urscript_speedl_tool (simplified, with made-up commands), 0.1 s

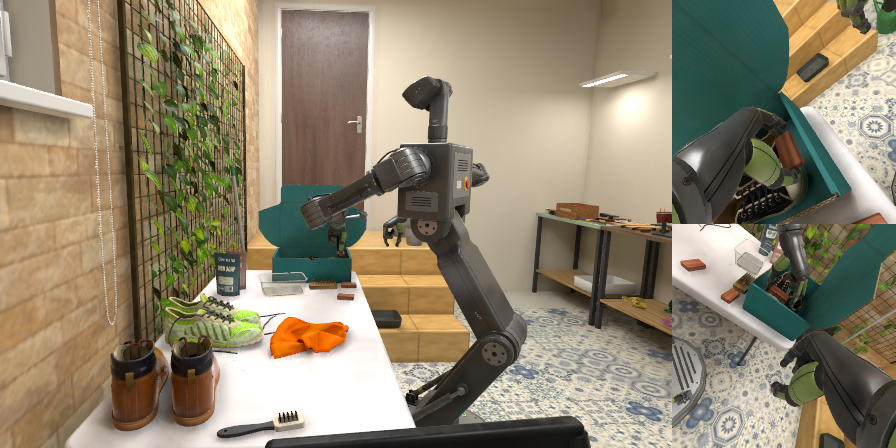R 254 331 1814, 0 100 -10, -100 0 -6, 14, tips 15 26 124, 15 68 125, 6 43 74, -10 40 66, -22 39 60. L 25 356 1720, 0 100 -1, 0 -1 -100, 62, tips 16 -11 124, 23 -96 127, 6 -81 125, -10 -43 56, -22 -42 51. Base. Camera 467, 0 13 99, 100 -2 0

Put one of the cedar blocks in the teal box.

right: speedl(in_tool([0.000, 0.000, 0.000, 0.00, 0.00, 0.00]), a=5)
right: rq_move(218)
right: set_thumb([0.000, 0.000, 0.000])
right: set_index([0.000, 0.000, 0.000])
right: set_middle([0.000, 0.000, 0.000])
right: set_ring([0.000, 0.000, 0.000])
right: set_little([0.000, 0.000, 0.000])
left: speedl(in_tool([0.003, 0.002, 0.194, 0.00, 0.00, 0.00]), a=5)
left: rq_move(129)
left: set_thumb([0.000, 0.000, 0.000])
left: set_index([0.000, 0.000, 0.000])
left: set_middle([0.000, 0.000, 0.000])
left: set_ring([0.000, 0.000, 0.000])
left: set_little([0.000, 0.000, 0.000])
set_base([0.000, 0.000, 0.00])
